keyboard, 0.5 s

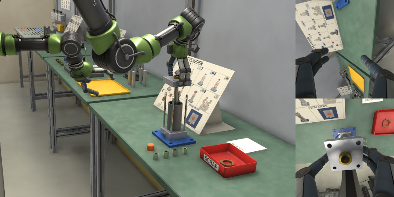R 123 322 1291, 0 100 0, 43 0 -90, 73, tips 0 -44 145, 12 46 147, -12 46 147. L -170 382 1393, 67 56 48, -64 77 0, 80, tips 0 49 145, 12 -48 147, -12 -48 147. Base. Camera 569, 1 30 95, 100 -4 0

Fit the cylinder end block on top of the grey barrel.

R> f25 w1 x15
